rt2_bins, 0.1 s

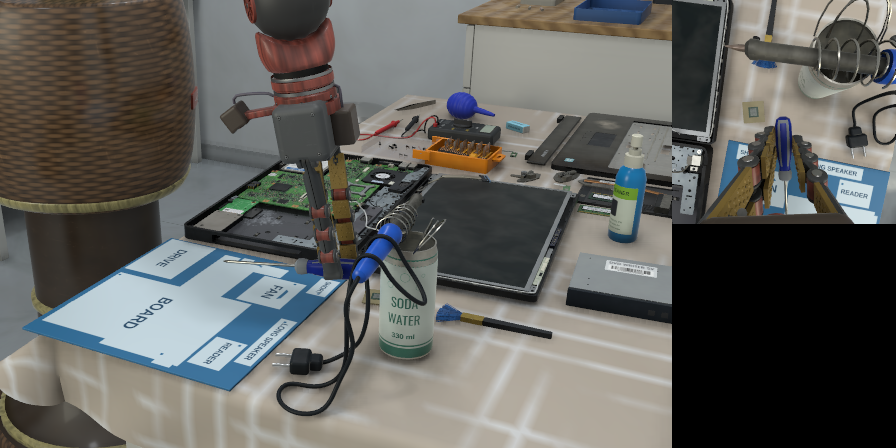R 435 -620 74, 17 -3 -99, -23 -97 -1, 20. Base. Camera 416 -1443 457, 2 92 -39, 100 -2 1

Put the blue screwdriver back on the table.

0 122 146 140 127 128 130 228 128 128 128
